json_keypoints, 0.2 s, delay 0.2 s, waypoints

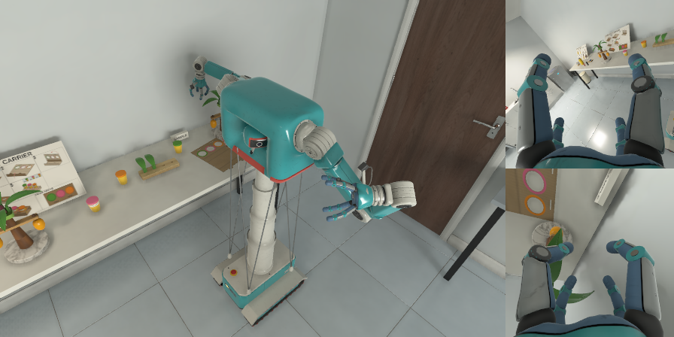R -95 -737 311, -1 -24 -97, -31 -92 23, 65, tips 0 -39 123, 40 0 124, 0 39 123, -39 0 123. L 188 468 522, 72 -69 -14, -65 -73 21, 126, tips 0 73 123, 73 0 123, 0 -73 123, -73 0 123. Base. Camera 786 813 1163, -50 -58 -64, -77 64 2
{"right": {"points": [-93.5, -708.5, 427.3, -81.6, -697.9, 301.1, -107.5, -776.1, 320.4], "thumb": [0.0, -38.8, 123.1], "index": [39.6, 0.0, 123.8], "middle": [0.0, 39.2, 123.0], "ring": [-39.1, 0.0, 123.1]}, "left": {"points": [101.7, 550.3, 538.1, 139.8, 415.1, 537.3, 235.4, 521.1, 506.5], "thumb": [0.0, 72.7, 123.1], "index": [72.8, 0.0, 123.1], "middle": [0.0, -72.8, 123.1], "ring": [-72.8, 0.0, 123.1]}, "base": [0.0, 0.0, 0.000]}

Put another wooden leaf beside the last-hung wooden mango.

{"right": {"points": [-2.3, -656.0, 406.6, 0.5, -681.9, 282.1, 14.5, -753.0, 326.0], "thumb": [0.0, -38.6, 123.0], "index": [39.1, 0.0, 122.9], "middle": [0.0, 39.7, 123.0], "ring": [-38.9, 0.0, 123.0]}, "left": {"points": [101.7, 549.6, 537.9, 140.9, 414.8, 537.1, 235.6, 521.6, 506.3]}, "base": [-0.4, 0.0, 0.000]}
